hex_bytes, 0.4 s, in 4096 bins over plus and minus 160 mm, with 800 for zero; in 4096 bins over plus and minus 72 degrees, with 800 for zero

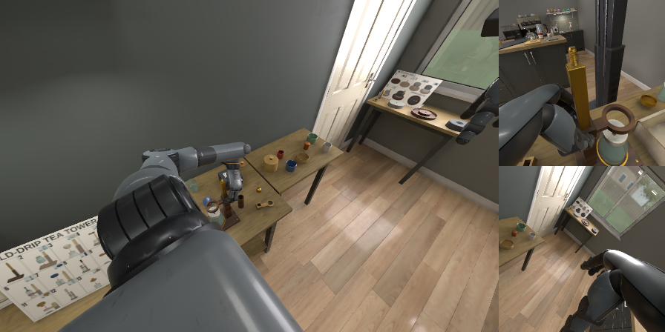R 426 175 278, 0 100 0, 77 0 64, 96, tips 17 -13 122, 29 106 123, 6 107 125, -18 107 121. L -111 669 445, -41 87 -27, -55 0 84, 27, tips 17 -24 124, 25 -68 124, 6 -67 124, -14 -43 56. Base. Head 50 46. Camera 1642, 0 72 70, 100 0 0

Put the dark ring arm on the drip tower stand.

8008008008008008000008008008008008008008008008008008008007D180B83280B7F87F7E02800800800800800800800800800800800800800800800800800
